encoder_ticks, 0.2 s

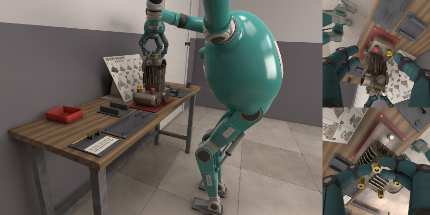R joints 121 28 -73 81 100 -94 -141, 470 76 975, 0 0 -100, -75 -66 0, 12, tips 0 -15 129, 12 13 131, -12 14 131. L joints 94 125 -61 136 123 -72 -121, 327 326 1002, 11 -24 -97, 91 42 0, 63, tips 0 41 145, 12 -39 147, -12 -39 147. Torso joints 417. Base. Camera -89 1158 1063, 38 -86 -33, -91 -42 4
3422,2362,1213,2974,3183,982,448,12,0,-15,129,12,13,131,-12,14,131,3112,3468,1354,3590,3445,1229,677,63,0,41,145,12,-39,147,-12,-39,147,417,0,0,2048

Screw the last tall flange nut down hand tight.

3422,2361,1215,2972,3181,981,415,11,0,-15,129,12,13,131,-12,14,131,3112,3468,1354,3590,3445,1229,677,63,0,41,145,12,-40,147,-12,-39,147,417,0,0,2048
